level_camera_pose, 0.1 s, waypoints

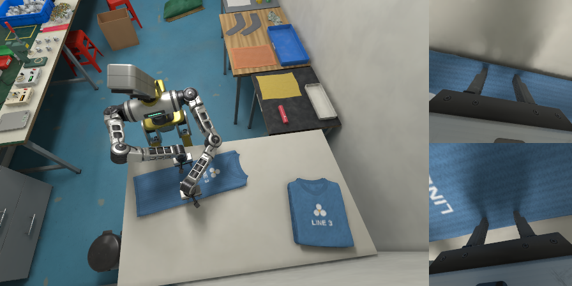R -235 1177 480, 0 100 0, -96 0 -27, 55. L -177 1179 285, 0 100 0, -96 0 -28, 55. Base. Camera 1981, -4 88 48, 100 4 0
R441794370500600500404500473055 L456795321500600500404500472055 B500500500

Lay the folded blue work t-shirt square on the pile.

R441795370500600501404500472055 L456797321500600501404501473055
